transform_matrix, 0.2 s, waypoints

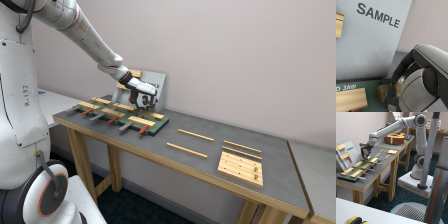R 548 271 43, 8 -3 -100, 94 -32 9, 0, tips 25 54 153, 26 80 156, 10 64 89, -14 60 79, -31 59 72. Base. Camera 95 -330 392, 65 63 -42, 72 -69 6
matrix: 0.318 0.944 0.084 0.548 0.948 -0.317 -0.026 0.271 0.003 0.088 -0.996 0.043; gripper: 0.000; thumb: 0.025 0.054 0.153; index: 0.026 0.080 0.156; middle: 0.010 0.064 0.089; ring: -0.014 0.060 0.079; little: -0.031 0.059 0.072
base: 0.000 0.000 0.000

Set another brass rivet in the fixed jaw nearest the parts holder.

matrix: 0.318 0.944 0.085 0.548 0.948 -0.317 -0.025 0.271 0.003 0.088 -0.996 0.042; thumb: 0.026 0.062 0.150; index: 0.027 0.073 0.152; ring: -0.015 0.061 0.079; little: -0.030 0.059 0.073
